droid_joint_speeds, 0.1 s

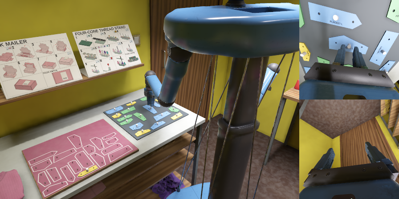R joints 64 -3 125 31 -103 -52, 340 -490 173, 57 0 -82, 0 100 0, 94. L joints -1 20 81 0 -100 112, 558 210 55, 0 0 -100, -93 -36 0, 26. Torso joints 719. Base. Camera -814 637 846, 85 -26 -46, -30 -95 -2

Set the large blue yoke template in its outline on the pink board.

[0.01, -0.01, 0.01, 0.01, 0.00, 0.00, 0.00, -0.01, -0.03, -0.20, 0.00, 0.23, 0.01, 0.73, 0.000, 0.000, 0.000, 0.00]
